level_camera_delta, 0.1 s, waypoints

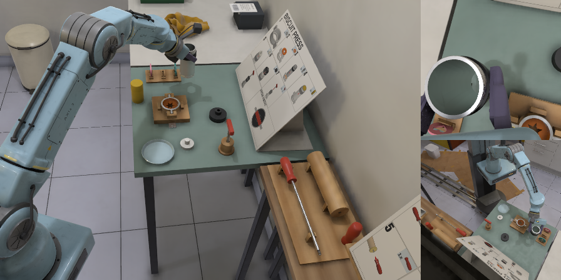R 0 736 1039, 61 69 38, 53 0 -85, 55. Base. Camera 1690, 6 74 67, 100 -8 0

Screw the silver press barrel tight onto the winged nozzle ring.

R484501465500513500490 B499500500
